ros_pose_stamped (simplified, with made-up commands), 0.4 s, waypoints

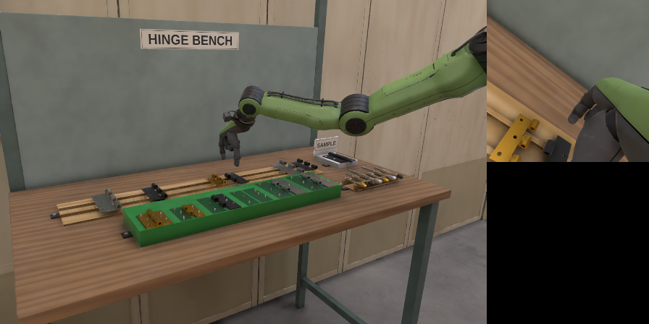R 557 -621 84, -2 -2 -100, 28 -96 1, 46, tips 16 5 125, 15 89 125, 6 43 74, -10 40 66. Base. Camera 822 518 431, -25 -92 -29, -97 26 2
pose: {position: {x: 0.5567, y: -0.6214, z: 0.0839}, orientation: {x: 0.990, y: 0.141, z: -0.011, w: 0.007}}
gripper: {position: 0.0463}
thumb: {thumb_x: 0.0156, thumb_y: 0.0047, thumb_z: 0.1246}
index: {index_x: 0.0152, index_y: 0.0886, index_z: 0.1251}
middle: {middle_x: 0.0062, middle_y: 0.0434, middle_z: 0.0741}
ring: {ring_x: -0.0098, ring_y: 0.0401, ring_z: 0.0661}
base: {forward: 0.0000, left: 0.0000, turn_left: 0.000}

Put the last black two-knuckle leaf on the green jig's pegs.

pose: {position: {x: 0.5548, y: -0.6205, z: 0.0258}, orientation: {x: 0.989, y: 0.145, z: 0.000, w: 0.002}}
gripper: {position: 0.0465}
thumb: {thumb_x: 0.0155, thumb_y: 0.0049, thumb_z: 0.1246}
index: {index_x: 0.0152, index_y: 0.0885, index_z: 0.1251}
middle: {middle_x: 0.0062, middle_y: 0.0434, middle_z: 0.0742}
ring: {ring_x: -0.0098, ring_y: 0.0398, ring_z: 0.0665}
